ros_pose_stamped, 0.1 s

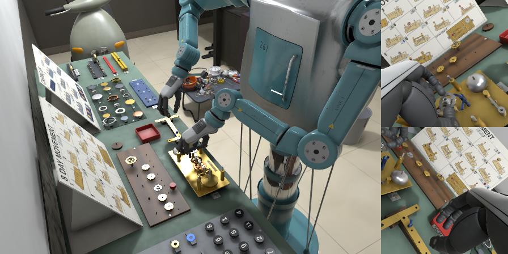R 352 -263 92, 4 2 -100, 96 28 5, 24, tips 15 27 124, 24 66 125, 6 66 125. L 373 -43 66, 0 -16 -99, -100 0 0, 13, tips 17 -26 107, 18 -65 108, 6 -44 67. Base. Camera 692 640 717, -34 -73 -59, -89 45 -4
right_pose: {position: {x: 0.3521, y: -0.2635, z: 0.0919}, orientation: {x: 0.600, y: 0.800, z: 0.019, w: 0.013}}
right_gripper: {position: 0.0240}
right_thumb: {thumb_x: 0.0153, thumb_y: 0.0271, thumb_z: 0.1245}
right_index: {index_x: 0.0240, index_y: 0.0664, index_z: 0.1255}
right_middle: {middle_x: 0.0059, middle_y: 0.0659, middle_z: 0.1250}
left_pose: {position: {x: 0.3730, y: -0.0431, z: 0.0661}, orientation: {x: 0.706, y: -0.704, z: 0.056, w: 0.058}}
left_gripper: {position: 0.0132}
left_thumb: {thumb_x: 0.0171, thumb_y: -0.0265, thumb_z: 0.1069}
left_index: {index_x: 0.0177, index_y: -0.0653, index_z: 0.1084}
left_middle: {middle_x: 0.0062, middle_y: -0.0439, middle_z: 0.0669}
base: {forward: 0.0000, left: 0.0000, turn_left: 0.000}

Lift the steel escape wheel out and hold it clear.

right_pose: {position: {x: 0.3522, y: -0.2636, z: 0.0917}, orientation: {x: 0.600, y: 0.800, z: 0.019, w: 0.013}}
right_gripper: {position: 0.0235}
right_thumb: {thumb_x: 0.0152, thumb_y: 0.0272, thumb_z: 0.1245}
right_index: {index_x: 0.0240, index_y: 0.0665, index_z: 0.1255}
left_pose: {position: {x: 0.3731, y: -0.0436, z: 0.0839}, orientation: {x: 0.706, y: -0.704, z: 0.056, w: 0.058}}
left_gripper: {position: 0.0000}
left_thumb: {thumb_x: 0.0171, thumb_y: -0.0290, thumb_z: 0.1052}
left_index: {index_x: 0.0180, index_y: -0.0603, index_z: 0.1064}
left_middle: {middle_x: 0.0062, middle_y: -0.0439, middle_z: 0.0646}
